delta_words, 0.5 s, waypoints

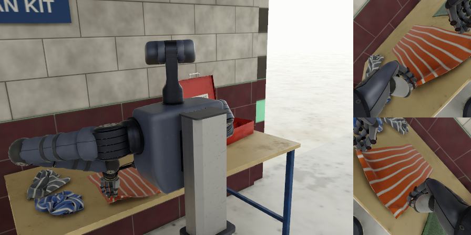R -125 650 1274, 0 100 0, -75 0 66, 0, tips 15 45 124, 22 54 126, 4 52 125, -13 51 122, -28 53 109. L -305 652 1150, 0 100 0, 35 0 -94, 0, tips 15 -46 121, 21 -58 125, 5 -55 123, -12 -53 121, -28 -55 109. Base. Camera 697, -1 25 97, 100 4 0

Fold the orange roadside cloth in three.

R left 2 down 5 near 13 tipaway 3 tipleft 2 open 37t500476500i499520499m500521500r500520500l501522500 L right 0 tipaway 0 open 1t504480490i499515494m500504498r500500500l500500500 B500500500
